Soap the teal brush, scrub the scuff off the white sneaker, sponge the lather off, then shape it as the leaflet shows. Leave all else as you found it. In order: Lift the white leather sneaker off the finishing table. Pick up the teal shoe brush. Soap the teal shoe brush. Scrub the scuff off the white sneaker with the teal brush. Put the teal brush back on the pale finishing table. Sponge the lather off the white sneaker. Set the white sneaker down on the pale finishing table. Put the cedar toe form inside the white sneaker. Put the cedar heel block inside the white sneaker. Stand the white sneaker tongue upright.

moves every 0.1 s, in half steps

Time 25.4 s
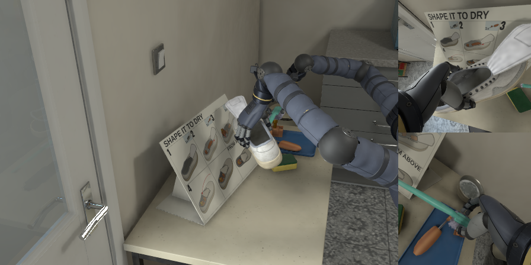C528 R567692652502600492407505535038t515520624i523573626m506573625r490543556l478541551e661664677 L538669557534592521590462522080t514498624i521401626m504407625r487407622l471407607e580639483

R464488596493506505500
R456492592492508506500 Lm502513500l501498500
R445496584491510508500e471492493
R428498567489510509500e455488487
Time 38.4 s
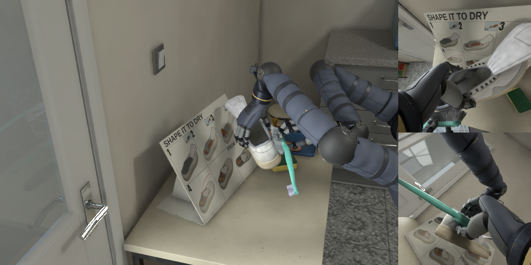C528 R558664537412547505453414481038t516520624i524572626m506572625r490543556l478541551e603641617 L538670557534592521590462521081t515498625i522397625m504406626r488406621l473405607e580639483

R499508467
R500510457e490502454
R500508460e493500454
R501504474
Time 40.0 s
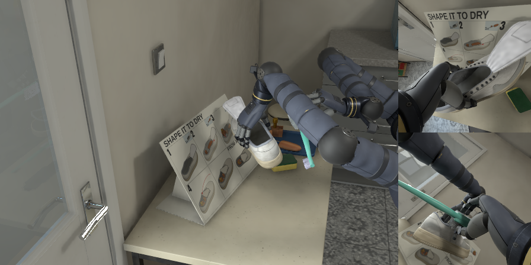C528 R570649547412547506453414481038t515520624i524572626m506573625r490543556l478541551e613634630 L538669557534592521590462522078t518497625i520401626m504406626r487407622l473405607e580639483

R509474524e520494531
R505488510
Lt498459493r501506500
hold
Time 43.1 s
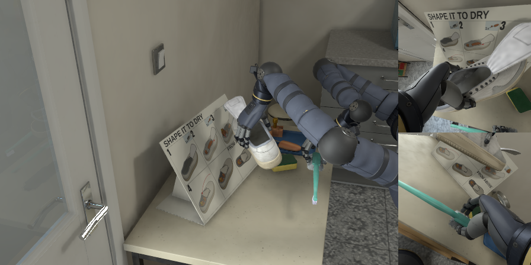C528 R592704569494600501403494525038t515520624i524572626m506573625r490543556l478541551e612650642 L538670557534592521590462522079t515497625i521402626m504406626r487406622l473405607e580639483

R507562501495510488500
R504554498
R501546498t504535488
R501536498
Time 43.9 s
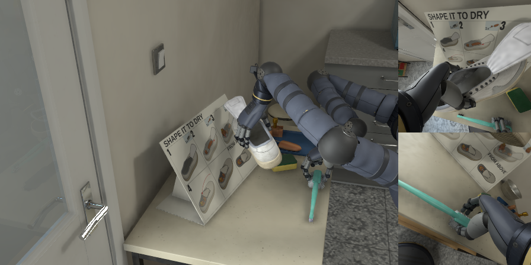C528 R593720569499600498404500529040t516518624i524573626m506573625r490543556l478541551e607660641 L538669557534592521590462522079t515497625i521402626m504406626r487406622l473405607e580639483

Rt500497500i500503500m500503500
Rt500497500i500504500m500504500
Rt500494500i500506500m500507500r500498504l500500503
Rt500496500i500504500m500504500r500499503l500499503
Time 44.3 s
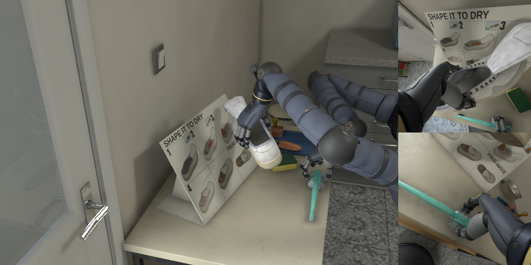C528 R593720569499600498404500529049t515514624i524578626m506578626r490543557l478541551e607660641 L538669557534592521590462522079t515497625i521402626m504406626r487406622l473405607e580639483

Rt500498500r500498507l501498506
Rr500500504l500499503
Rt500501500r500500504l500500503
Rr500500502l500500502
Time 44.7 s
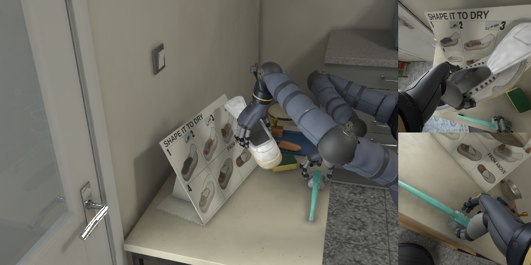C528 R593720569499600498404499529052t515513624i524580626m506580626r490541563l478540557e607660641 L538669557534592521590462522079t515497625i521402626m504406626r487406622l473405607e580639483

Rr500500502
Rr500500502
Rr500500502l501500501
R500498500r500499501
R500486500r500499501l501500501
R502472501t500496500i500504500m500504500
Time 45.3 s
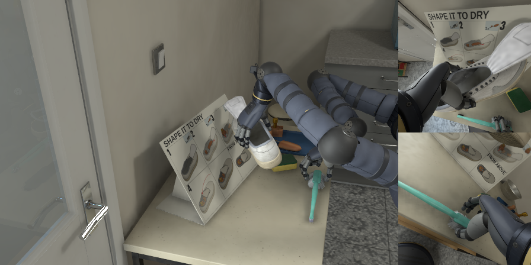C528 R593719569499600498404499529052t515513624i524580626m506580626r490540566l479540559e607659641 L538669557534592521590462522079t515497625i521402626m504406626r487406622l473405607e580639483

R502462501498500499500t500488500i500513500m500512500
R502458501498498499500t500486500i500515500m500514500
R499468502501494498500
R496484502503488497500
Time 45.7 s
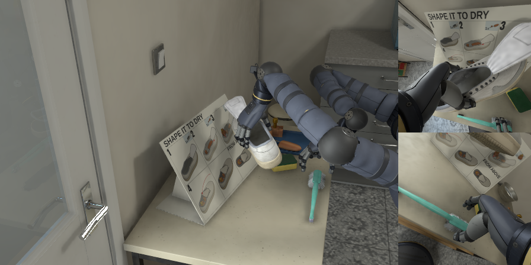C528 R593711569500600498404500527079t515500624i524594626m506594626r490540566l479539559e610655643 L538669557534592521590462522079t515497625i521402626m504406626r487406622l473405607e580639483

R492490506501478496500e523498531
R489490512500470494500
R488492516500464497500
R488494516500462497500
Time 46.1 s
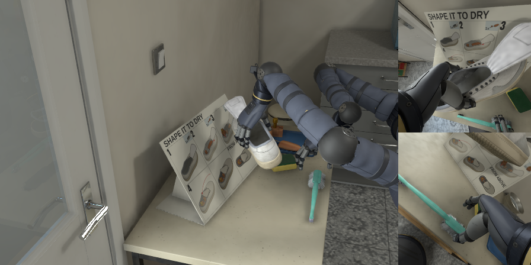C528 R591710571504600499400504506081t515498624i524595626m506595626r490540566l479539559e616657651 L538669557534592521590462522079t515497625i521402626m504406626r487406622l473405607e580639483

R487494518500462497500
R487496518498462499500
R486496519497462500500
R484496521497464500500
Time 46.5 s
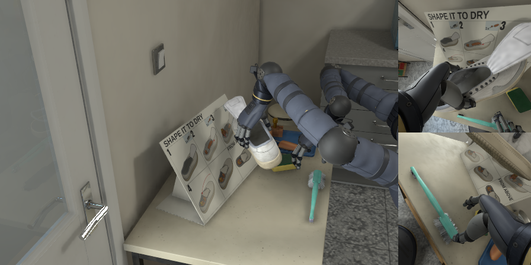C528 R588709575505600500403505478081t515498624i524595626m506595626r490540566l479539559e625662661 L538669557534592521590462522079t515497625i521402626m504406626r487406622l473405607e580639483

R486498522498464499500
R487498521498462499500
R486498519497462500500
R486498519499462502500e530510521
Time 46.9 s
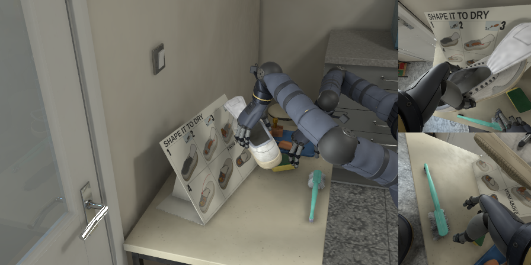C528 R585708579506600500411505455081t515498624i524595626m506595626r490540566l479539559e633667667 L538669557534592521590462522079t515497625i521402626m504406626r487406622l473405607e580639483

R487498521499462502500
R486496519499462502500
R484498521497462500500
R484498521497462500500
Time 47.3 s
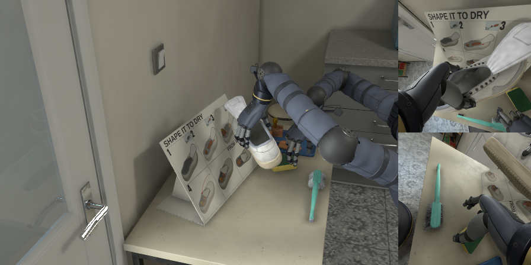C528 R582708584505600500428504431081t515498624i524595626m506595626r490540566l479539559e637669669 L538669557534592521590462522079t515497625i521402626m504406626r487406622l473405607e580639483

R484498521499462502500
R486498519499462502500
R487500521499462502500
R486498522500462503500
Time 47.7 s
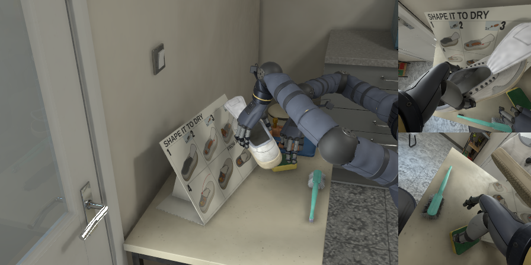C528 R578707589504600500453502412081t515498624i524595626m506595626r490540566l479539559e637673670 L538669557534592521590462522079t515497625i521402626m504406626r487406622l473405607e580639483

R484498521500462503500
R484498521499462502500
R484498521499462502500
R484498521499462502500e481502489
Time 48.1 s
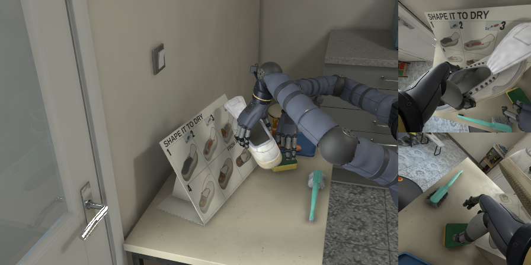C528 R574707594503600500480501402081t515498624i524595626m506595626r490540566l479539559e633676668 L538669557534592521590462522079t515497625i521402626m504406626r487406622l473405607e580639483

R484498521500462503500
R483498522500464503500
R486498522499466502500
R487498521499468502500
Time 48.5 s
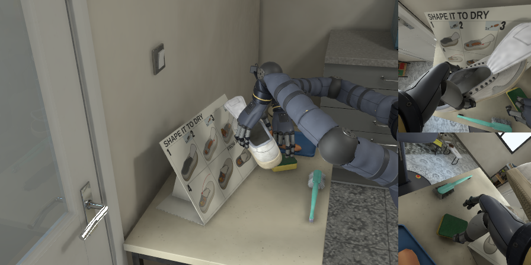C528 R571707599501600500508500400081t515498624i524595626m506595625r490540566l479539559e628676665 L538669557534592521590462522079t515497625i521402626m504406626r487406622l473405607e580639483

R491498513500478503500
R495498506502488501500
R497500503502494501500
hold
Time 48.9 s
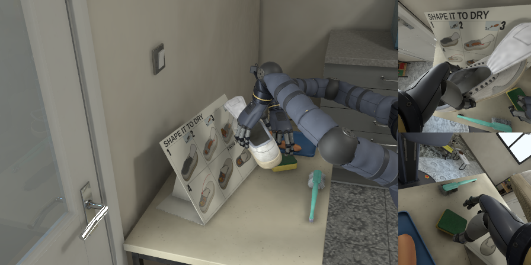C528 R569707601500600500519500402081t515498624i524595626m506595626r490540566l479539559e626677663 L538669557534592521590462522079t515497625i521402626m504406626r487406622l473405607e580639483

hold
hold
R500506500
R500518500
R502534501500498500500
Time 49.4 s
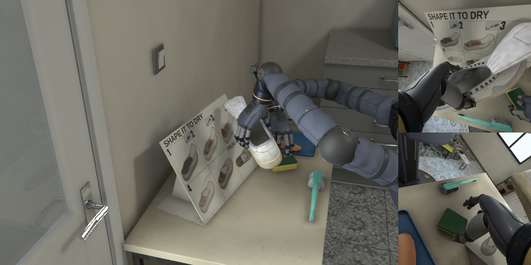C528 R569709601500600500519500402081t515498624i524595626m506595626r490540566l479539559e626678663 L538669557534592521590462522079t515497625i521402626m504406626r487406622l473405607e580639483

R500544503
R499548502e502512501
R500544500
R503534500500500500500
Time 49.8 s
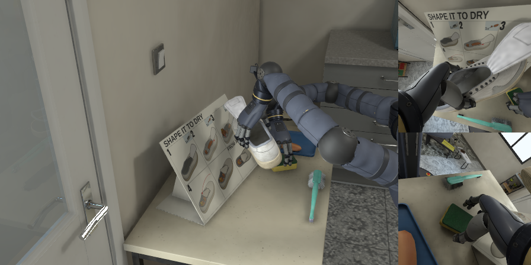C528 R568719601500600500520500402081t515498624i524595626m506595626r490540566l479539559e627681664 L538669557534592521590462522079t515497625i521402626m504406626r487406622l473405607e580639483

R503524500
hold
hold
Rt500504500i500497500m500496500
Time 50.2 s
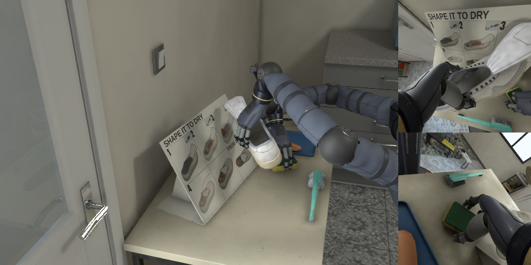C528 R569722601500600500520500402081t515498624i524595626m506595626r490540566l479539559e627682664 L538669557534592521590462522079t515497625i521402626m504406626r487406622l473405607e580639483

Rt500512500i500490500m500488500
R500500500t500512500i500490500
Rt500512500i500490500m500488500 Lt502459493r500506501
Rt500504500i500491500m500495500
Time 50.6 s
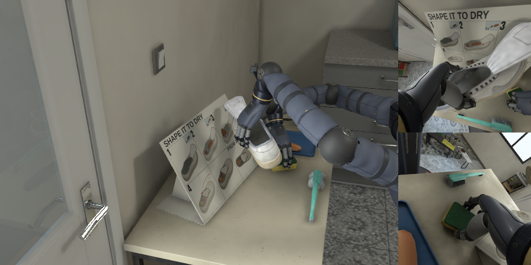C528 R569722601500600500520500402058t515510624i524584626m506583626r490540566l479539559e627682664 L538669557534592521590462522079t516497625i521402626m504406626r487406622l473405607e580639483

Rt500504500i500497500m500495500
Ri500496500
hold
Rt500504500
Rt500503500i500499499
Rt500508500i499497500m500495499r500500498l500500499
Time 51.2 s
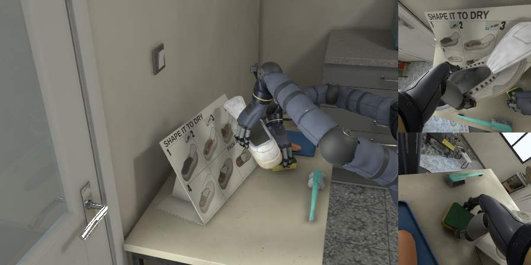C528 R569722601500600500520500402056t515510625i524581626m506581626r490540566l479539559e627682664 L538669557534592521590462522079t516497625i521402626m504406626r487406622l473405607e580639483

Rt500513499i499494499m500493498r500500497l500500497
Rt500514498m500492498
Rt500514498i500493499m500492498r500500497 Lt500459493r500505500
Rm500493499r500500497l501501498
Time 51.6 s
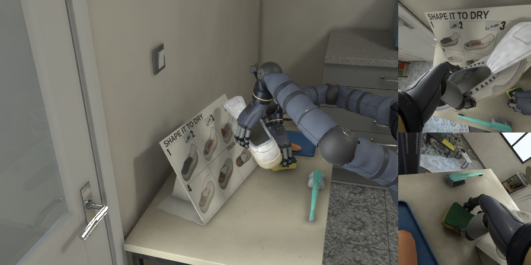C528 R569722601500600500520500402045t515517624i523578625m506576625r490540563l478540556e627682664 L538669557534592521590462522079t516497625i521402626m504406626r487406622l473405607e580639483

Rt500507500m500495500l501501498
Rt500504500i500497500r500500497l501501498
R501498498t500502500m500497500r500501498l500500498
R501486498l500500499
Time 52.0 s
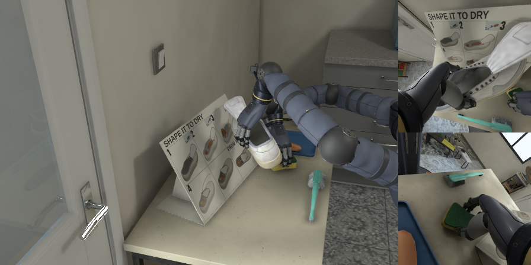C528 R569722601500600500520500402045t515516624i524577625m506575625r490540560l479541554e627682664 L538669557534592521590462522079t516497625i521401626m504406626r487406622l473405607e580639483

R500472500t500502500i500498500r500501501l500500501
R500454500499502502500m500498500r500500502l500499502
R503442500497504503500t500503500r500500503l500499503 Lt499459493m502516499
R504444498495512506500
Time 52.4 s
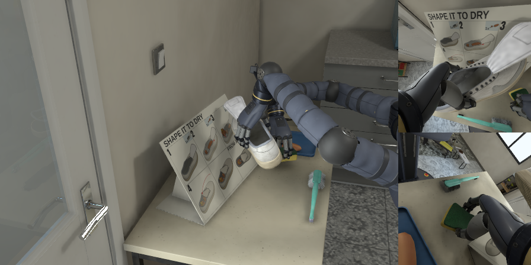C528 R569713601499600499519499402048t515514625i524577625m506576626r490541561l478540555e627679664 L538669557534592521590462522079t516497625i521402626m504406626r487406622l473405607e580639483

R504452495492518509500i500498500r500500502l501500502
R504452490487524512500r500500502e533486521
R505446483484528515500t500504500e540484524
R506442478486530517500l500500501
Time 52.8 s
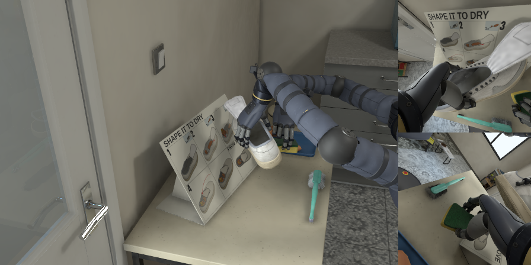C528 R569702599489599491502492400049t515513625i524578626m506576626r490541564l479540557e633676668 L538669557534592521590462522079t515497625i521402626m504406626r487406622l473405607e580639483

R505442473484532518500
R505444467484532518500
R505444464484530518500r500500501
R503446463483530517500
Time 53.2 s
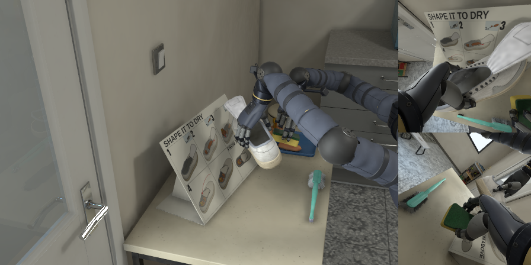C528 R569688591471594484478478405049t514512625i524578626m506576626r490541565l479540558e640674671 L538669557534592521590462522079t515497625i521402626m504406626r487406622l473405607e580639483

R505446461484530518500
R503446460484530518500
R503446457484530518500
R503448457484530518500e503466497
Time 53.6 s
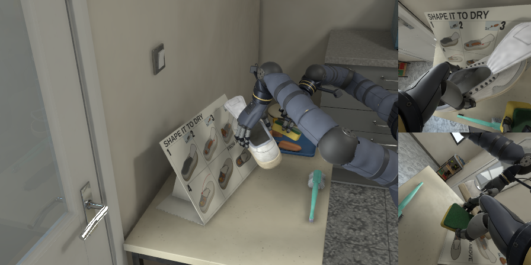C528 R569677583457589482463465414049t514512625i524578626m506576626r490541565l479540558e642670672 L538669557534592521590462522079t515497625i521402626m504406626r487406622l473405607e580639483

R503450457484530518500e495466493
R504450456486530519500
R504452456486530519500
R503454457483530520500
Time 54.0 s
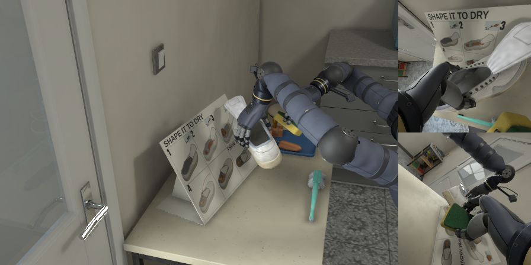C528 R568665572439578485450449430049t514512625i524578626m506576626r490541565l479540558e639662669 L538669557534592521590462522079t515497625i521402626m504406626r487406622l473405607e580639483

R503454457483530520500
R503456457484530521500
R504458459484530521500
R507462458484528521500
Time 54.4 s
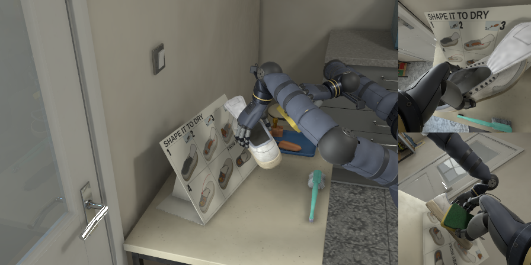C528 R569655564426566492446433449049t514512625i524578626m506576626r490541565l479540558e627657661 L538669557534592521590462522079t515497625i521402626m504406626r487406622l473405607e580639483

R509464460484528521500
R509466460483530520500
R510468461483530520500
R510472464486526519500e456456416
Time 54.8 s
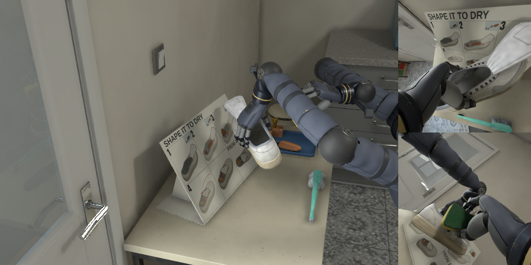C528 R570648556417556500448421467049t514512625i524578626m506576626r490541565l479540558e614649645 L538669557534592521590462522079t515497625i521402626m504406626r487406622l473405607e580639483

R511476467487524518500e465460422
R510482477491518513500e476472439
R506490487495510509500e488484463
R502496494
